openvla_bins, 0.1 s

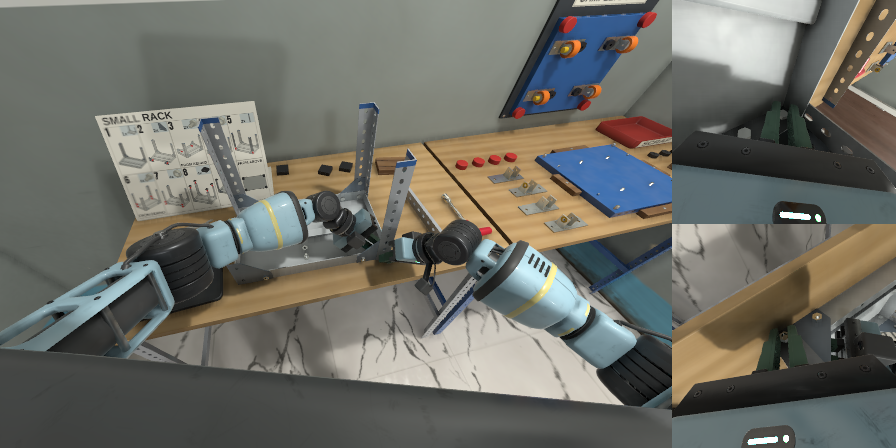R 133 91 654, -49 27 83, -87 -16 -46, 12. L 117 67 675, 73 51 45, 68 -58 -44, 12. Base. Head 5 49. Camera 575, 0 -66 -75

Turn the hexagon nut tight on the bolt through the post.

127 128 128 131 138 118 51 128 128 128 128 128 128 0 128 128 128 128 128
